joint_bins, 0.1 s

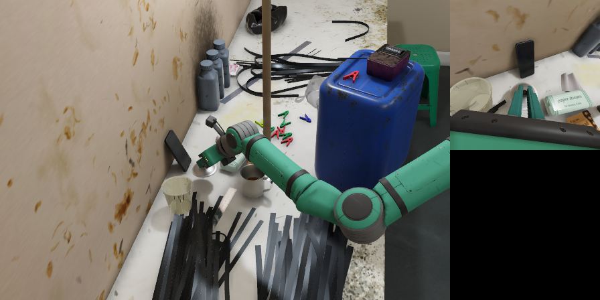R joints -39 65 81 83 -58 -52 -9, 864 -108 87, 57 -38 -73, -55 -83 1, 11. Camera 449 1079 1141, 22 -75 -63, -97 -23 -5

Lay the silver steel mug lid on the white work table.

129 126 129 125 128 131 130 0
